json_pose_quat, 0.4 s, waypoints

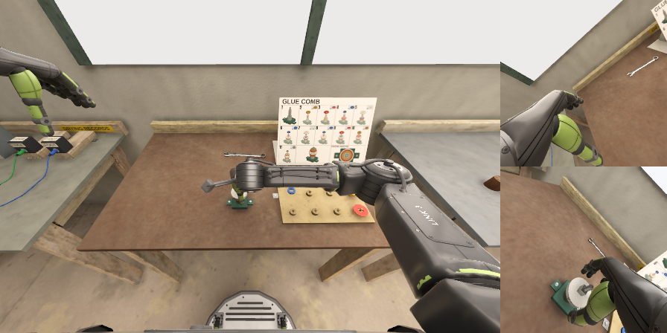R 459 44 69, 1 0 -100, 97 26 1, 76, tips 15 1 124, 24 92 126, 6 92 125, -10 40 65, -22 40 59. L 433 392 381, 0 0 -100, -100 0 0, 96, tips 15 12 123, 21 -106 124, 4 -106 125, -13 -107 122, -28 -104 102. Base. Head 0 46. Camera 104 3 563, 69 0 -72, 0 -100 0
{"right": {"position": [0.459, 0.044, 0.069], "rotation": [0.006, 0.609, 0.793, 0.003], "gripper": 0.076, "thumb": [0.015, 0.001, 0.124], "index": [0.024, 0.092, 0.126], "middle": [0.006, 0.092, 0.125], "ring": [-0.010, 0.040, 0.065], "little": [-0.022, 0.040, 0.059]}, "left": {"position": [0.433, 0.392, 0.381], "rotation": [0.002, 0.707, -0.707, 0.000], "gripper": 0.096, "thumb": [0.015, 0.012, 0.123], "index": [0.021, -0.106, 0.124], "middle": [0.004, -0.106, 0.125], "ring": [-0.013, -0.107, 0.122], "little": [-0.028, -0.104, 0.102]}, "base": [0.000, 0.000, 0.000], "head": [0.001, 0.801]}

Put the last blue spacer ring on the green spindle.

{"right": {"position": [0.457, 0.042, 0.127], "rotation": [0.003, 0.608, 0.794, 0.006], "thumb": [0.015, 0.002, 0.125], "index": [0.023, 0.092, 0.126], "ring": [-0.010, 0.040, 0.066], "little": [-0.022, 0.039, 0.059]}, "left": {"rotation": [0.001, 0.707, -0.707, 0.000]}}
